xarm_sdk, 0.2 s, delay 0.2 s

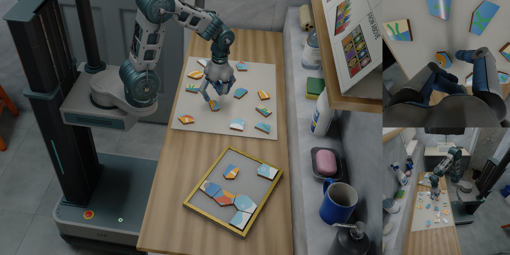R 455 95 71, 0 -1 -100, 64 -77 0, 0, tips 0 22 127, 41 0 158, 0 -18 94, -41 0 158. Base. Camera 537 -1071 1047, -11 70 -71, 99 17 2
arm.set_servo_cartesian([455.4, 95.3, 70.5, 179.7, 0.3, 39.6])
arm.set_gripper_position(0)
arm.move_thumb(0.0, 22.5, 127.0)
arm.move_index(41.4, 0.0, 157.8)
arm.move_middle(0.0, -18.0, 94.4)
arm.move_ring(-41.4, 0.0, 157.8)
base.move(0.0, 0.0, 0.0)

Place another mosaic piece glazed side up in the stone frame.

arm.set_servo_cartesian([415.2, 220.9, 71.1, 180.2, 0.0, 39.1])
arm.move_thumb(0.0, 28.3, 120.6)
arm.move_index(41.8, 0.0, 157.8)
arm.move_middle(0.0, -22.9, 93.5)
arm.move_ring(-41.8, 0.0, 157.7)
